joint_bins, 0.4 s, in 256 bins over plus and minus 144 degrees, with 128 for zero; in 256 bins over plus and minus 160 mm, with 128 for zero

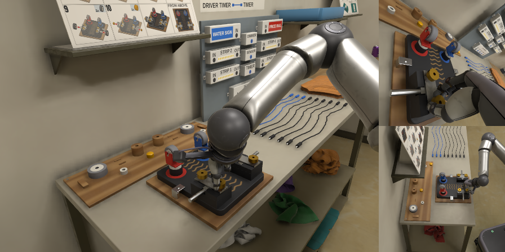R joints 139 49 44 132 -95 -94 139, 403 -202 75, 1 0 -100, 37 -93 0, 14, tips 16 26 104, 19 50 104, 6 56 105, -8 36 46. Torso joints 703. Base. Camera 247 249 426, 40 -82 -40, -91 -42 -5

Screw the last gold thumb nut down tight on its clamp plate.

128 128 128 128 128 128 128 42 128 119 130 128 131 129 128 135 131 128 128 128 128 128 128 128
